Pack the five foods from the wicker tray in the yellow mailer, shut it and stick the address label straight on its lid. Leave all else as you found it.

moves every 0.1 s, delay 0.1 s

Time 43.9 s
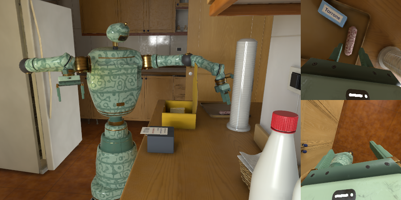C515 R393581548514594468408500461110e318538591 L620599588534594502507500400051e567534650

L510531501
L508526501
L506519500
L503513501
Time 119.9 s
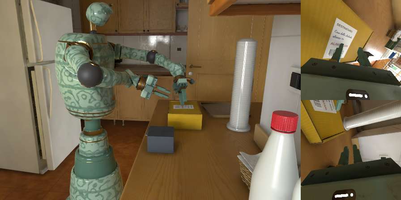C515 R524567523593537499537407496015e444533459 L545589558510581442513441420044e505529651

L483509502
L494512500
L499507500
L500500500
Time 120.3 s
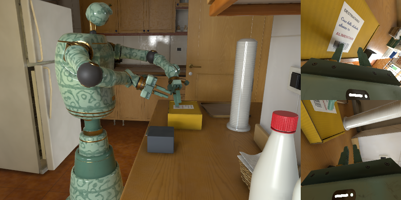C515 R524567523593537499537407496015e444533459 L539592559510581442513441420043e505530656

L500493500
L499484508
L497477522
L495475533
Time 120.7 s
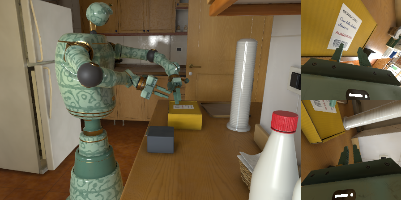C515 R524567523593537499537407496015e444533459 L539588561510581442513441420044e505528657

L495474537
L495474537
L495475535
L495475536
